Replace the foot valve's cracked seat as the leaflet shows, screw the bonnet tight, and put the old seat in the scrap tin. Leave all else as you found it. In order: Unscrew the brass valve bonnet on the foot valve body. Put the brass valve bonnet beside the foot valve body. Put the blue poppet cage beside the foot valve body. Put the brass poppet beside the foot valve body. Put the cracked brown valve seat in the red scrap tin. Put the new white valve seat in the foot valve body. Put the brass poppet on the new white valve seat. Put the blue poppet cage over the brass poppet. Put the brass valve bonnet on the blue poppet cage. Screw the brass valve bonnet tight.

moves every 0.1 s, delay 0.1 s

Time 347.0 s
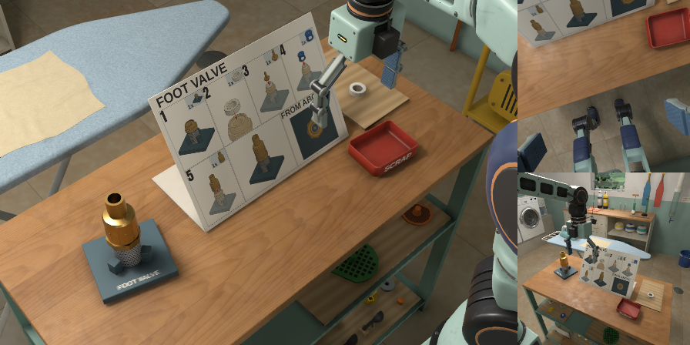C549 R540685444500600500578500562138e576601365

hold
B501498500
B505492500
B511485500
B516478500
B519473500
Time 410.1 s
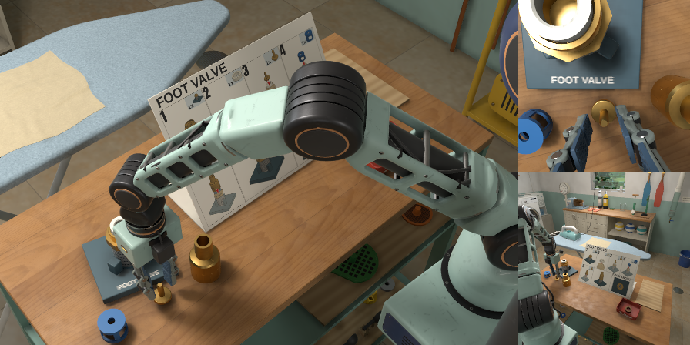C549 R458764408501600500574500567034e522636388

R500506500500500501500
hold
R500500500
R500500500500500500466
hold
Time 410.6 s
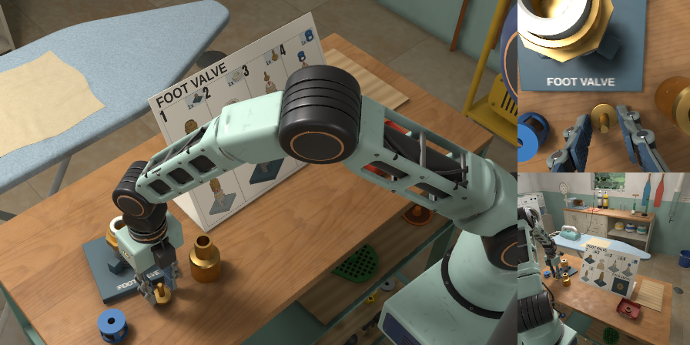C549 R458767408500600500574500567032e521637389

hold
hold
hold
hold
R500499500
R500494500
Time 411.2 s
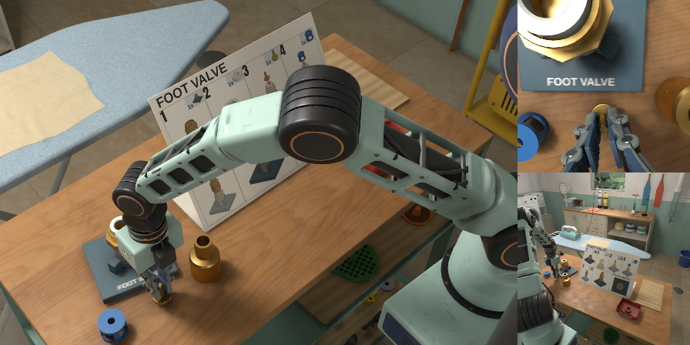C549 R458767408500600500574500567011e521637389

R500486500
R500472501e510487495
R498460502
R496452503
R494449507
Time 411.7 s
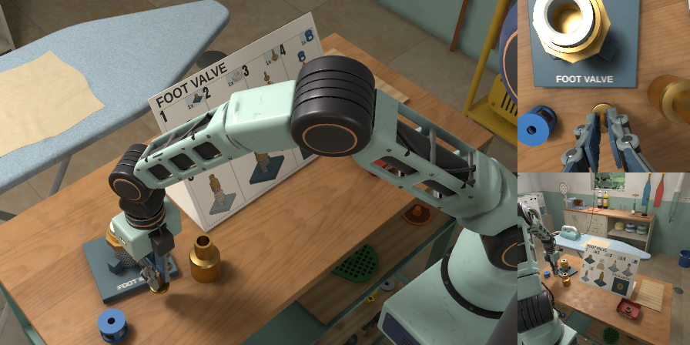C549 R458753408499600500574500567011e527630387

R489450513
R484455520
R477465527
R472477532
R471495532
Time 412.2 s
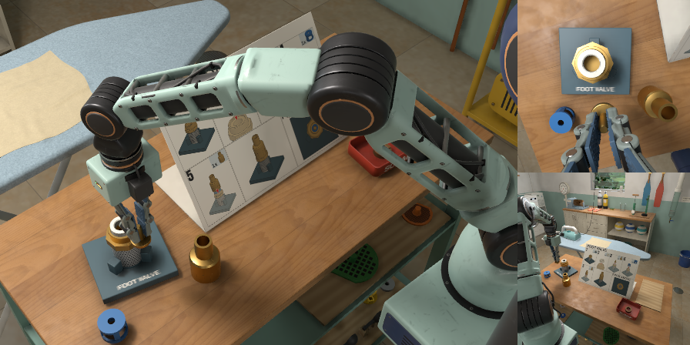C549 R448729419500600500574500567011e526631394

R475509527
R485516516
R495515505501500501500
R500508500
hold
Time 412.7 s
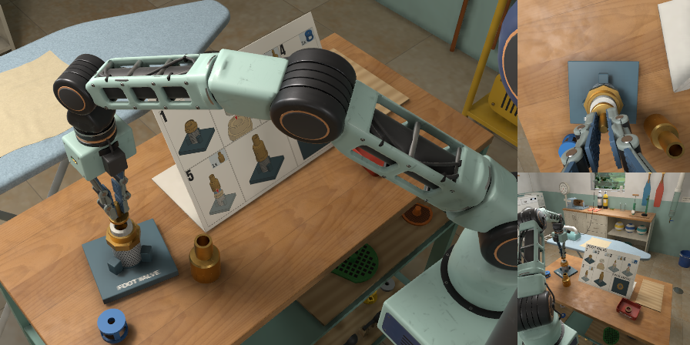C549 R440733428500600500574500567011e520640399

hold
R500503500
R500505500
R500507500
R500507500
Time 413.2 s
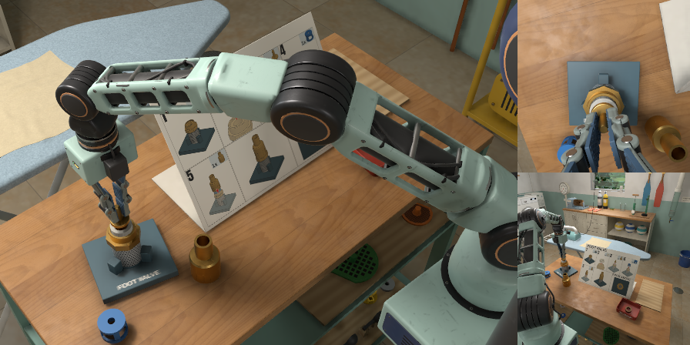C549 R440735428500600500574500567011e519640399

R500507500
R500506500
hold
hold
R500502499500500500519
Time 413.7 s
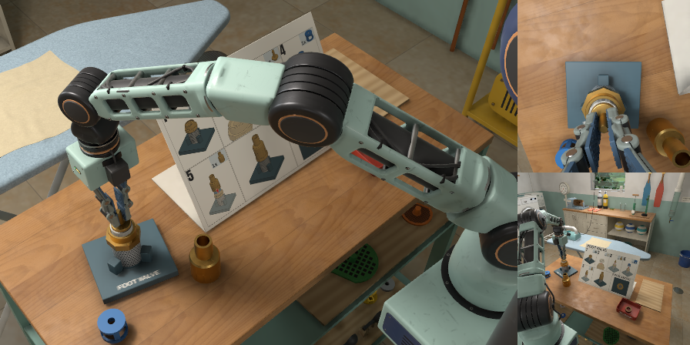C549 R440738428500600500574500567011e519641399

hold
hold
hold
hold
hold
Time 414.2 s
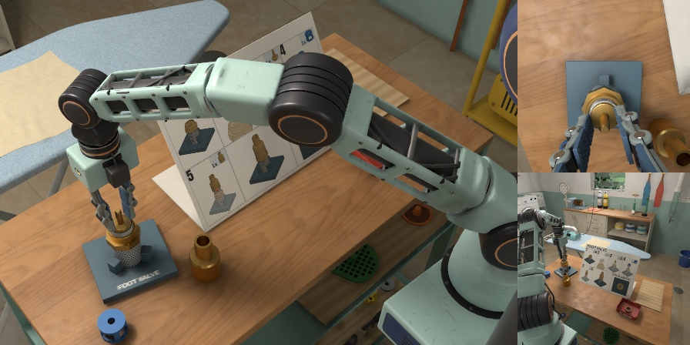C549 R440739428500600500574500567030e519641399

R500496500
R500490500
R500480499
R500468497
R499468485500500500538
R498479467
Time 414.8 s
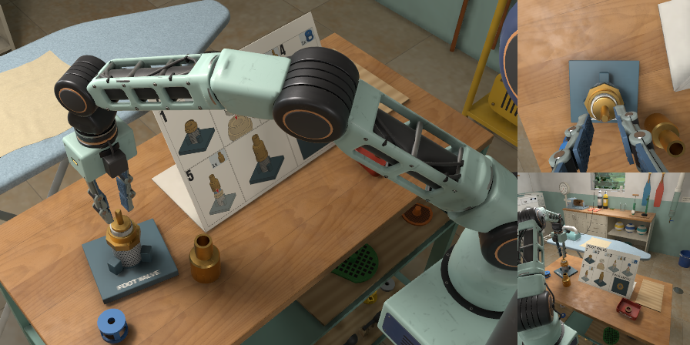C549 R440730427500600500574500567030e521638399

R497494453500500499500
R497506450e500499473
R497518453
R497528458
R498538466
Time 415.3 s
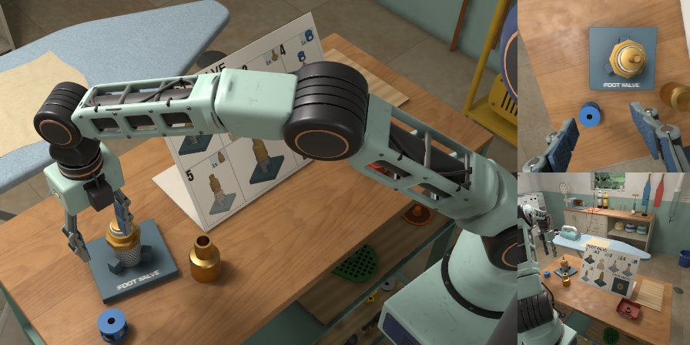C549 R439728404500600500575500567068e522636387

R498544475
R499546483
R499544490
R500536495
R500525498
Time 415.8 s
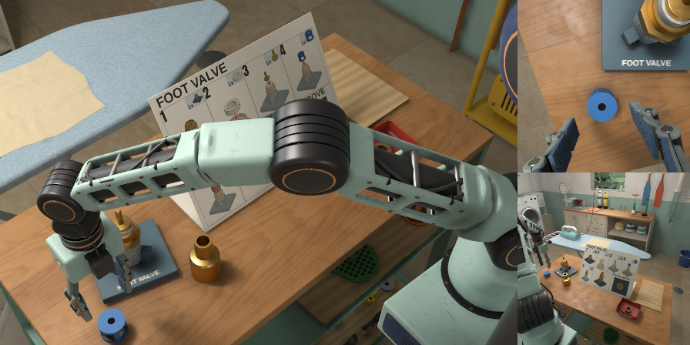C549 R438751392501600500575499567068e517644381

R499513500
hold
R500500500
hold
hold
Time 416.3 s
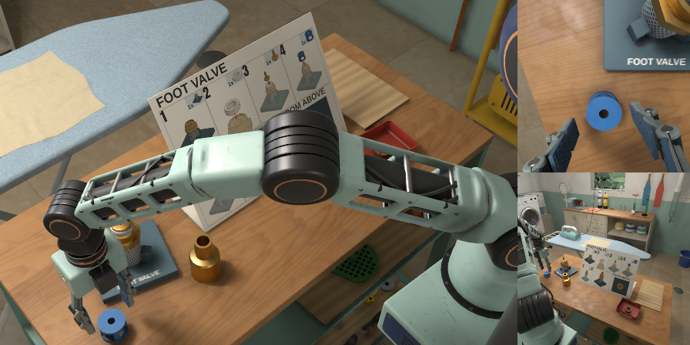C549 R438759391500600500575500567068e515647381

R500505500
R500510500
R500518500
R500522500
R500519500
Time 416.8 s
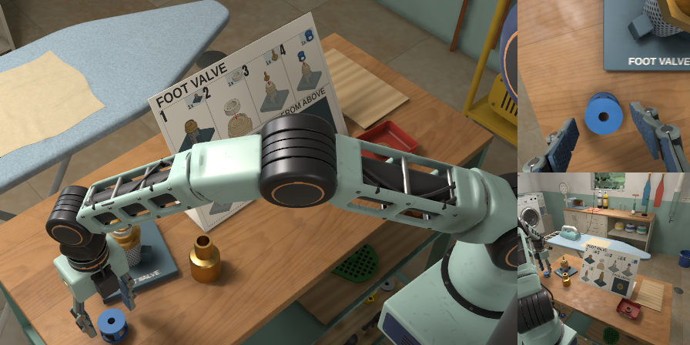C549 R438763391500600500575500567068e514650381

R500513500
R499506500
hold
hold
R501500500500500500460
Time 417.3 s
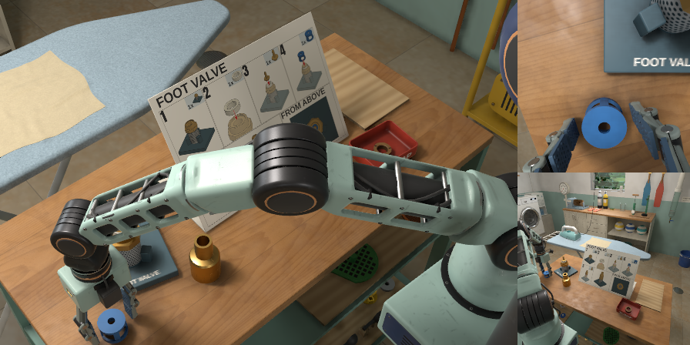C549 R438769391500600500575500567068e512653381

R500500500500500500460
R500500500500500500460
R500500500500500500460
R500500500500500500460
R500500500500500500490
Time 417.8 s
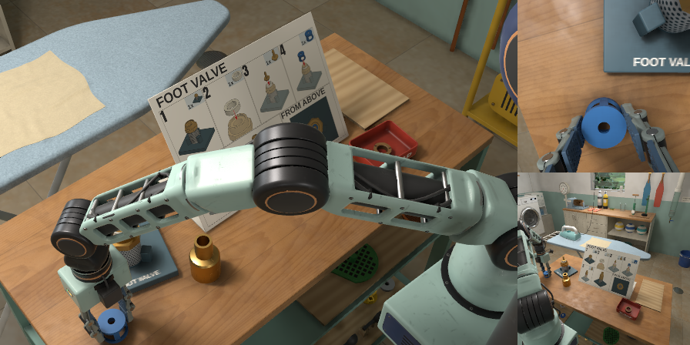C549 R438769391500600500575500567048e512653381

R500499500500500500490
R500493500500500500490
R500485500
R501471501
R501458502
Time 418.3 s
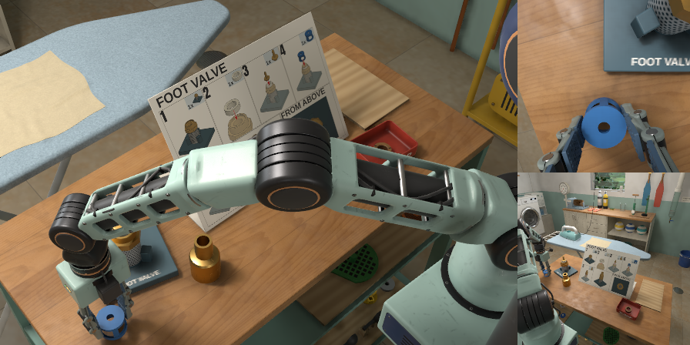C549 R438764391500600500575500567048e513651381

R501450505
R501448509
R501448515e512482505
R501450521
R502455528
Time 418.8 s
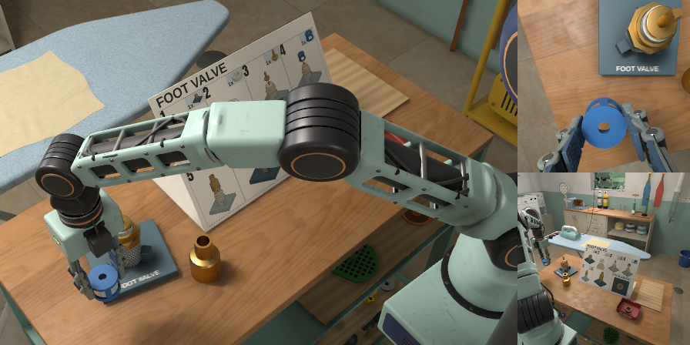C549 R438737396500600500574500567048e520639383

R503461536
R503472544
R503483549
R502499548
R502512542
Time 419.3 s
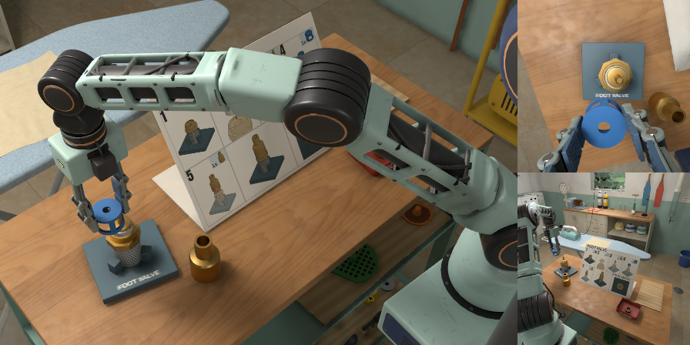C549 R439721419500600500574500567048e523635393

R501523525
R500526509
R500524501
R499517499
R500509499
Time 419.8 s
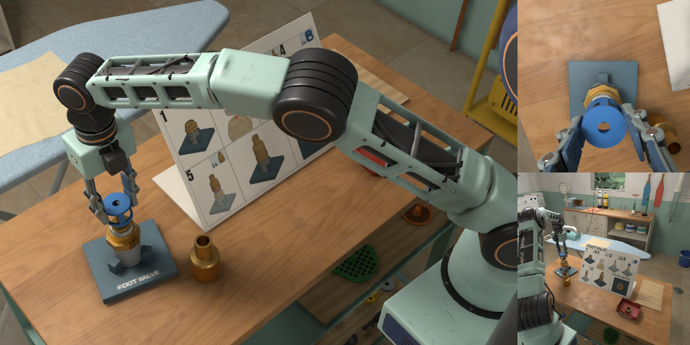C549 R440733428500600500574500567048e520639399

hold
R500500500
hold
hold
R500503500
R500507500
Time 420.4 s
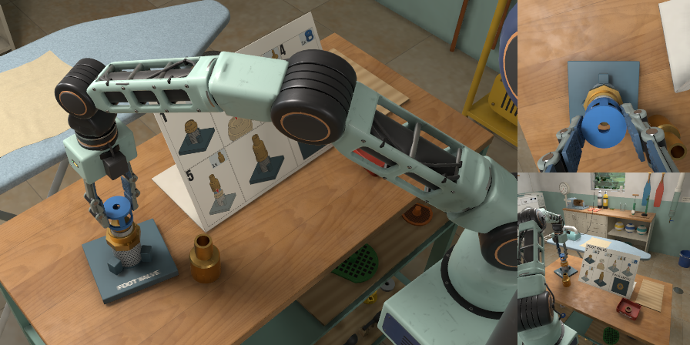C549 R440734428500600500575500567048e520640399

R499510500
R499511500
R500510500
R500508499
R500505500
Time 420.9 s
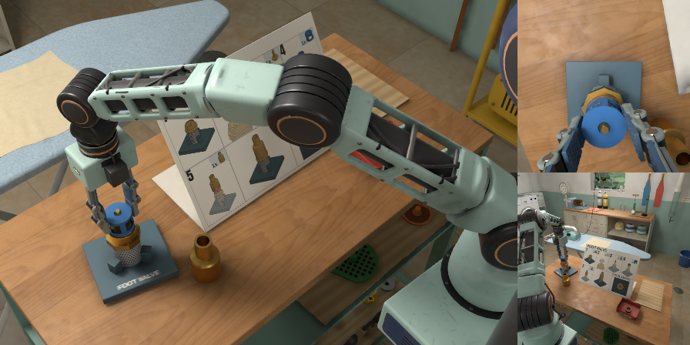C549 R440739428500600500575500567048e518642399

hold
hold
R500501500500500500516
hold
hold
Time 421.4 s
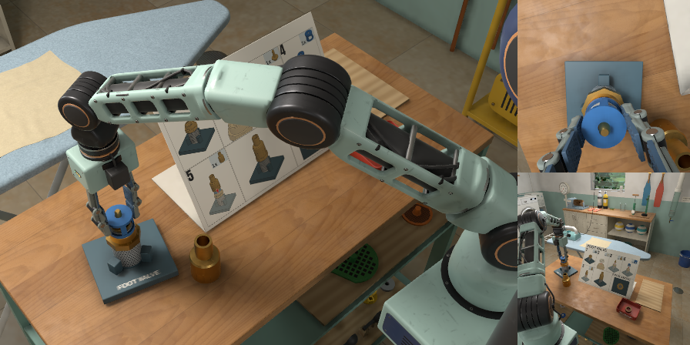C549 R440740428500600500575500567051e518642399

hold
R500496500
R500490500
R500479500
R502466500500499500500
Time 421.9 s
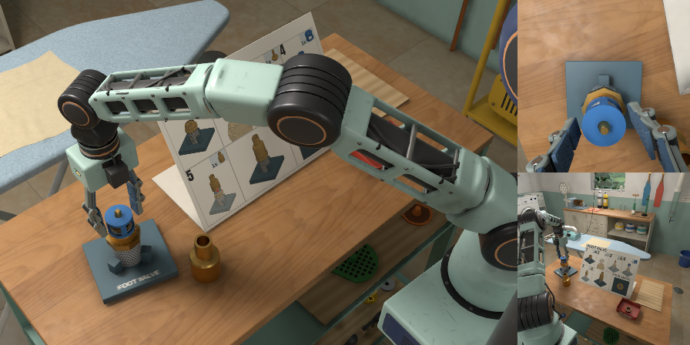C549 R440739428500600500575500567064e519641399

R514464498500489500514
R533474496500474500500e528464494
R546488495500464500500e536459495
R552498494500459499500
R551508495500459499500
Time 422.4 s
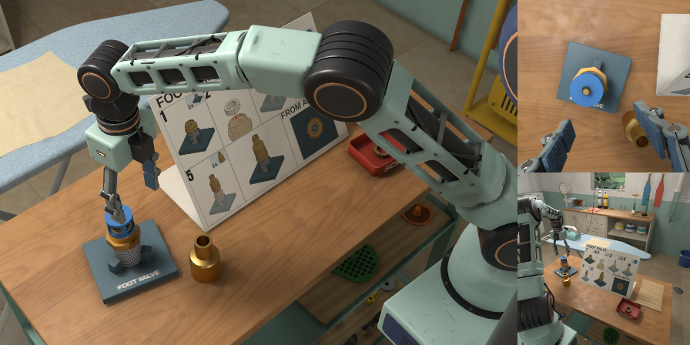C549 R452724426499600500547500588078e531626397

R548518494500461499500
R541527495500468498500
R529534497500477498500
R516533498500486499500
R507523499
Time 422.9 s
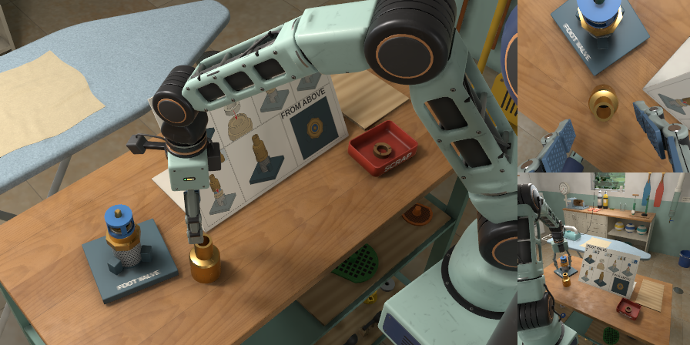C549 R476736424499600500484500599078e545615400

R502512500500499499500
R500505500
hold
hold
hold
R500500500
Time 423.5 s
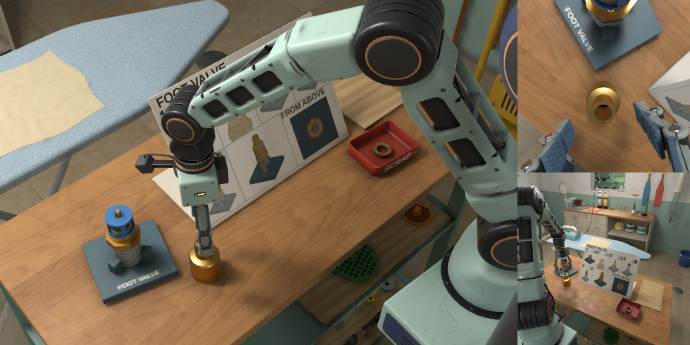C549 R478742424500600500479500598078e542617401

R500504500
R500510500
R500519500
R500529500
R499536500
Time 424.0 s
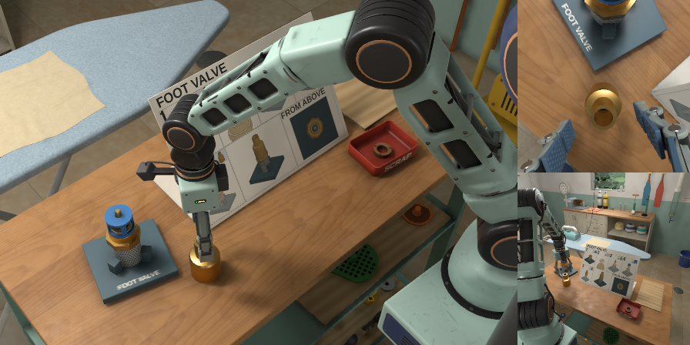C549 R478749424501600500479500598078e540619402

R499538500
R500532500500500501500
R500522500
R500512500500500501460e493506500
R500505500500500500460e497503498
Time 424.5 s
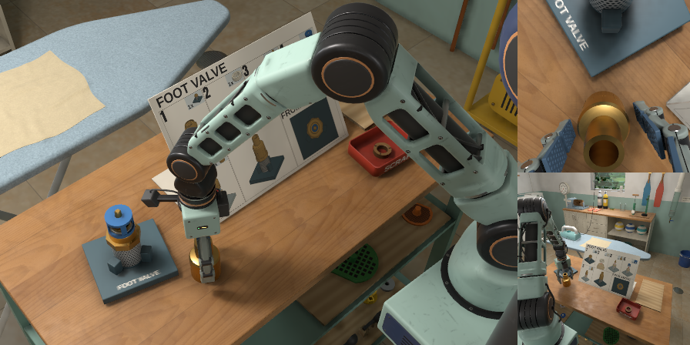C549 R477765423500600500480500598078e531627404

R501501500500500500460e499501499
R500499501500500500460
R500499500500500500460
R500499500500500500490
R500496500500500500490
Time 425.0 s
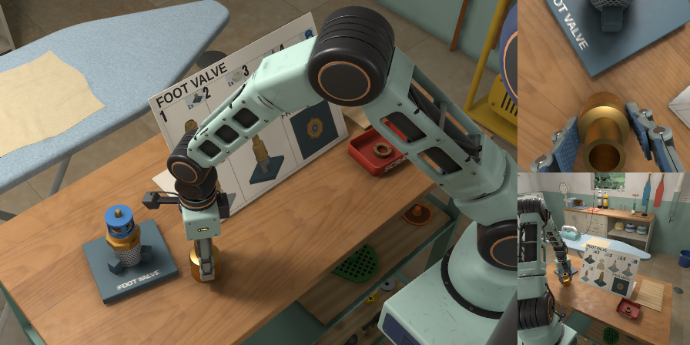C549 R478766423500600500479500598058e530628404

R500491500500500500490
R499480500
R499468500500499500500
R498457500500497500500
R496451500500495500500
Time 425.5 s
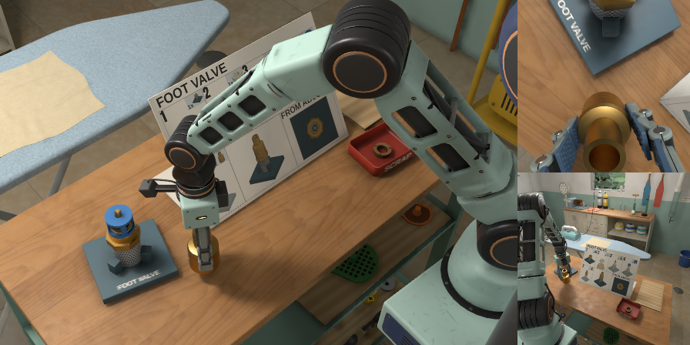C549 R477755424500600500478500598058e534624403

R491450501500492500500
R487451502500488500500
R481453502500482500500
R474456503500476500500
R467463504500470500500
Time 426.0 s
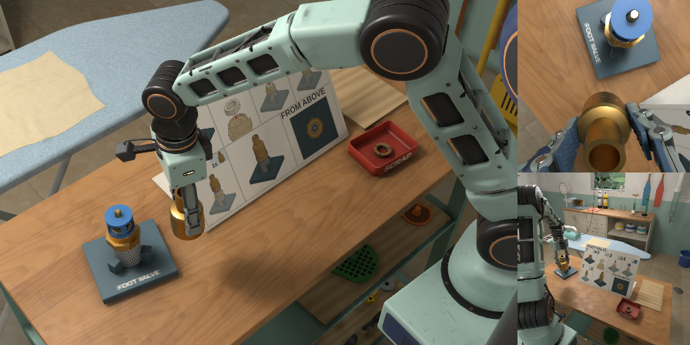C549 R470729424500600500455500589058e544616402

R461472505500463500500
R456481505500459500500
R452489506500456500500e467533512
R457501505500460500500
R468514503500470501500
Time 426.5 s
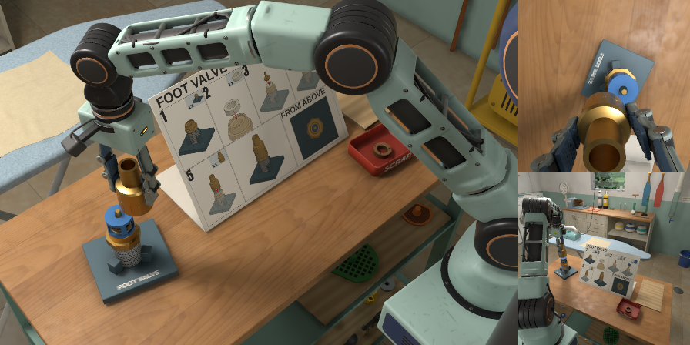C549 R447718427502600500406502535058e532627408

R481518503500483502500
R492515501500493502500
R499509500
hold
hold
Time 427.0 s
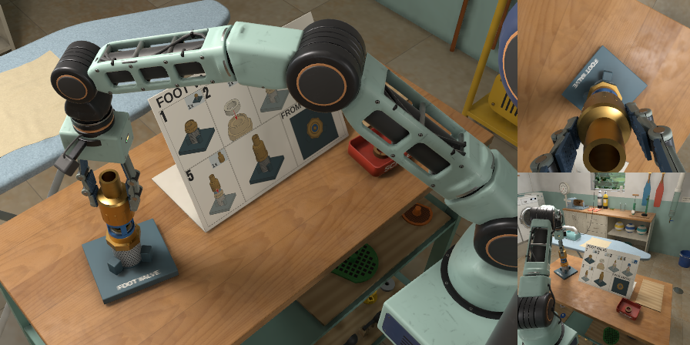C549 R440726428500600500401500513058e524637411

hold
hold
R500503500
R500508500
R500512500
R500514500
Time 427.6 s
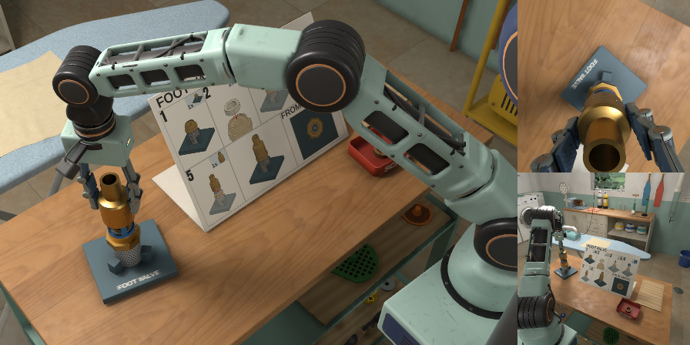C549 R440729428500600500401500513058e524638411

R500516500
R500515500
R500511500
R500508500
R501506500
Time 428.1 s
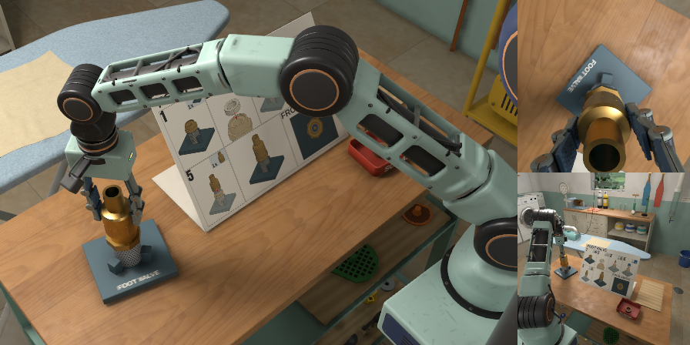C549 R440737428500600500401500513058e522640412

R500506500
R500503500
hold
hold
R500501501500523500500
R500501501500546500500
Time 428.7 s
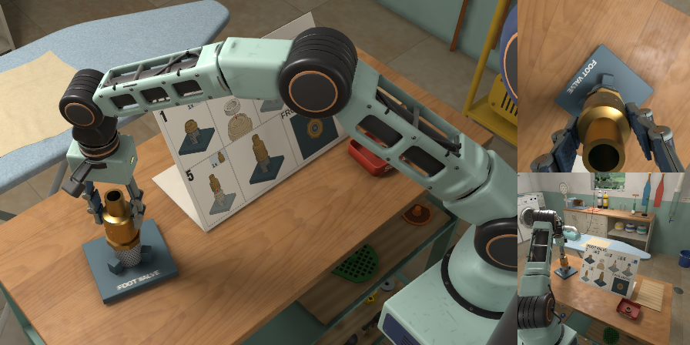C549 R440739428500600500402500518058e522641411

R500501501500553501500
R500500500501553501500
R500500500501554500500
R500500500501554500500e496501485
R500500500501554501500
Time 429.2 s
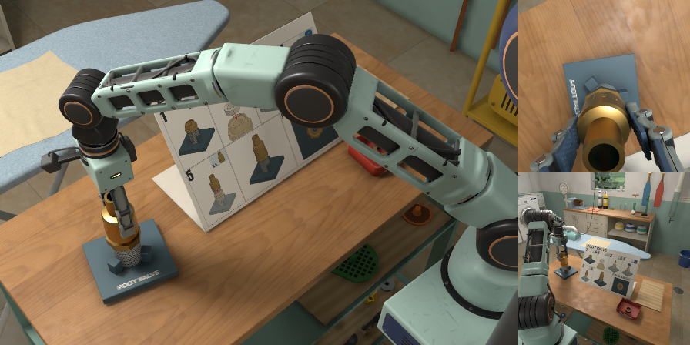C549 R440739428500600499453501589058e521641407

R500500500501554501500
R500500500501554500500
R500500500500554500500
R500500500500553500500
R500500500501553500500
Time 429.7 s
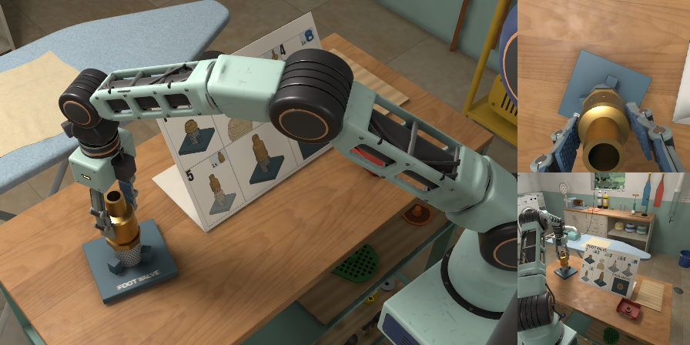C549 R440739428500600499553501585058e519641400

R500500500501554500500e495504485
R499500500500554500500
R499500499500553500500
R499500499501553501500
R499500499501554500500
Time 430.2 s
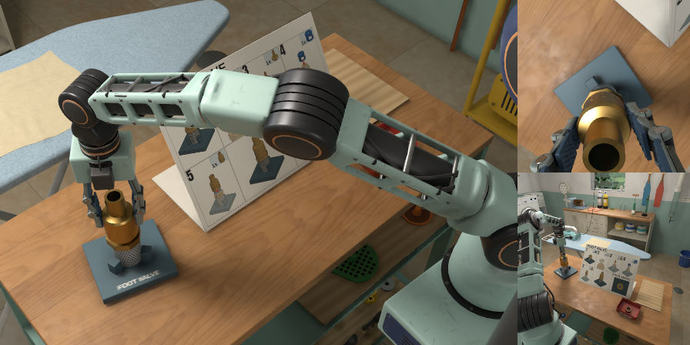C549 R440739428500600500599500488058e517644393

R499500499500554501500
R499500500500554501500
R499500500500550501500e495508488
R499500500500531501500
R498500499501511500500
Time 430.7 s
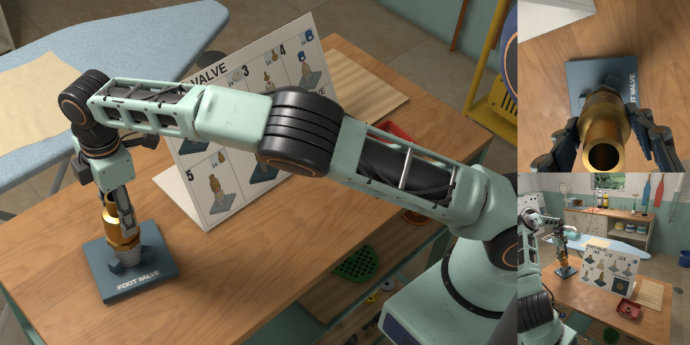C549 R440740428500600500552500415058e515646388

hold
hold
R499501500500499501518
hold
hold
